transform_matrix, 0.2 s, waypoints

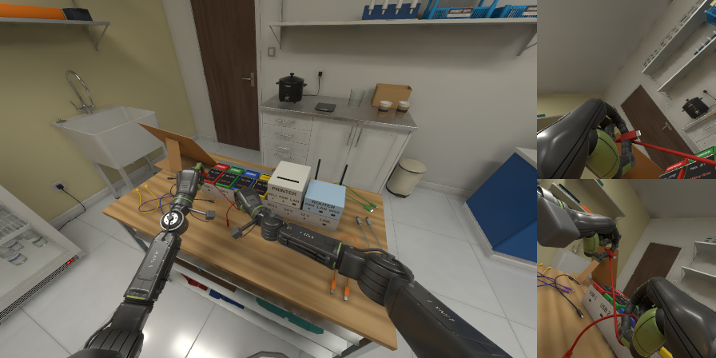R 592 164 116, 51 50 -70, 62 34 70, 0, tips 19 40 105, 20 51 106, 7 45 62, -10 43 56, -22 42 51. L 647 298 207, 93 1 -36, -36 1 -93, 0, tips 16 -35 106, 19 -55 108, 7 -45 63, -10 -43 56, -22 -42 51. Base. Head 4 39. Camera 109 7 628, 77 5 -63, 7 -100 0
right matrix: -0.591 0.624 0.511 0.592 0.795 0.340 0.503 0.164 0.140 0.703 -0.697 0.116; gripper: 0.000; thumb: 0.019 0.040 0.105; index: 0.020 0.051 0.106; middle: 0.007 0.045 0.062; ring: -0.010 0.043 0.056; little: -0.022 0.042 0.051
left matrix: 0.002 -0.362 0.932 0.647 -1.000 0.013 0.007 0.298 -0.015 -0.932 -0.362 0.207; gripper: 0.000; thumb: 0.016 -0.035 0.106; index: 0.019 -0.055 0.108; middle: 0.007 -0.045 0.063; ring: -0.010 -0.043 0.056; little: -0.022 -0.042 0.051
base: 0.000 0.000 0.000
head: 0.067 0.680

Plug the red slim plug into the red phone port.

right matrix: -0.601 0.620 0.504 0.592 0.787 0.346 0.512 0.168 0.143 0.704 -0.696 0.104; thumb: 0.020 0.058 0.093; index: 0.023 0.033 0.093; middle: 0.007 0.045 0.063; little: -0.021 0.041 0.051
left matrix: 0.235 -0.415 0.879 0.629 -0.962 -0.229 0.149 0.330 0.139 -0.880 -0.453 0.164; thumb: 0.020 -0.056 0.093; index: 0.023 -0.036 0.093
